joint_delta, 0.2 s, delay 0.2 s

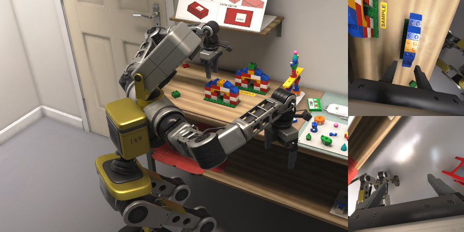R joints 25 118 -10 108 120 -98 11, 291 -447 159, 0 0 -100, 0 -100 0, 110. L joints 112 45 -88 102 -71 104 -5, 418 192 139, 1 0 -100, -90 -44 -1, 46. Torso joints 215. Base. Camera -455 -1324 1074, 34 76 -55, 89 -45 -8

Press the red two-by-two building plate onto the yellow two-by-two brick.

R500500500501500500500500 L459637470581450467369500 B500500500
